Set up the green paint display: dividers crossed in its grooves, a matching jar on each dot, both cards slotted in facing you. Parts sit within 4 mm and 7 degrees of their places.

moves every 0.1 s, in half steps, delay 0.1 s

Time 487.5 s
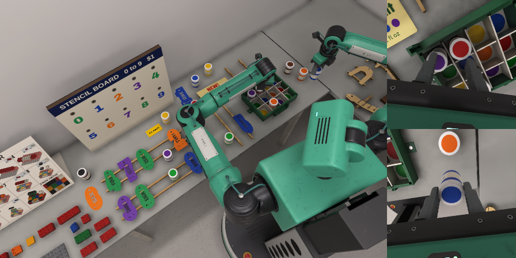C563 R625770460500600500583500556040e704720418 L556780441503598521600498495049e474740380

R390502510 L417498414490484497500
R389504511502502501500 L416500412487486498500e420510440
R390504510 L415500413487486498500e424506435
R396504509 L415500413487484498500e425506431
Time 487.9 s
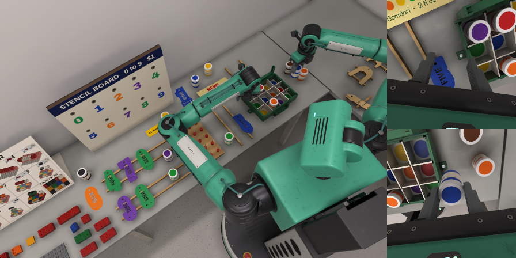C563 R601770463500600500583500556040e686717432 L539780424503599514600496506056e457742367

R420502507502500501500 L415502413487484498500e427508425
R445500503 L415500413487484498500e429504419
R474498501 L416500412487484498500
R492498497 L416500412488486499500
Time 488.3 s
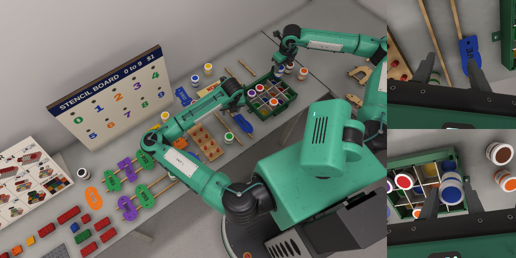C563 R586771465500600500583500556040e675718437 L521780406504600506598495518056e442743350

L418500413490486497500
L417500414488484496500
L415500413487484498500
L415498413487484498500
